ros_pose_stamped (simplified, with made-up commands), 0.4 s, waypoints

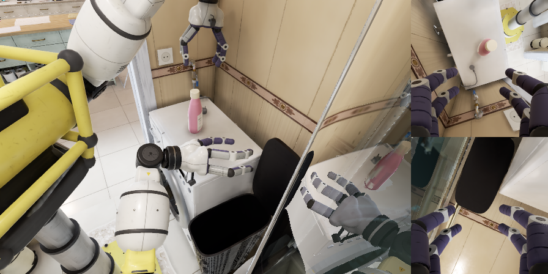R 575 395 987, 82 53 -22, -57 71 -41, 118, tips 30 -78 234, 29 66 234, -29 67 234, -29 -66 234. L 325 778 1183, -7 -10 -99, -88 -47 11, 129, tips 29 82 235, 29 -72 235, -29 -72 235, -29 72 235. Camera 591 -194 1592, -18 72 -67, 97 26 2
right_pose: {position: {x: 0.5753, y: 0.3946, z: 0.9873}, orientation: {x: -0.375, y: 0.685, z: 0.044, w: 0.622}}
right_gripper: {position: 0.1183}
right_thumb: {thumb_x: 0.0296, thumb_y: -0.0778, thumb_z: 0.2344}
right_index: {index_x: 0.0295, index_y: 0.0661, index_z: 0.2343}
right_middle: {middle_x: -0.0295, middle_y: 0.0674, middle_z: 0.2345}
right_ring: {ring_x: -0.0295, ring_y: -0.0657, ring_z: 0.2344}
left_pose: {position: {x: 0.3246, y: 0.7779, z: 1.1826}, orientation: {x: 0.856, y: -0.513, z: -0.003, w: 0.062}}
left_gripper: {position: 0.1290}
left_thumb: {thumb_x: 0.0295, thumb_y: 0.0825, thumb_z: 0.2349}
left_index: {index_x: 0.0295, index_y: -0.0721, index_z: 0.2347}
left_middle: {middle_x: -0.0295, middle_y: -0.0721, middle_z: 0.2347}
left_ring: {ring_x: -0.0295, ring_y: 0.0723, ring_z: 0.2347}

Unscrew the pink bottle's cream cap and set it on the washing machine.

right_pose: {position: {x: 0.5232, y: 0.4146, z: 1.0243}, orientation: {x: -0.475, y: 0.678, z: 0.131, w: 0.546}}
right_gripper: {position: 0.1037}
right_thumb: {thumb_x: 0.0296, thumb_y: -0.0713, thumb_z: 0.2354}
right_index: {index_x: 0.0295, index_y: 0.0624, index_z: 0.2343}
right_middle: {middle_x: -0.0295, middle_y: 0.0614, middle_z: 0.2345}
right_ring: {ring_x: -0.0295, ring_y: -0.0621, ring_z: 0.2344}
left_pose: {position: {x: 0.3320, y: 0.7351, z: 1.1669}, orientation: {x: 0.705, y: -0.705, z: 0.029, w: 0.064}}
left_gripper: {position: 0.0974}
left_thumb: {thumb_x: 0.0295, thumb_y: 0.0667, thumb_z: 0.2349}
left_index: {index_x: 0.0295, index_y: -0.0530, index_z: 0.2347}
left_middle: {middle_x: -0.0295, middle_y: -0.0530, middle_z: 0.2347}
left_ring: {ring_x: -0.0295, ring_y: 0.0533, ring_z: 0.2347}
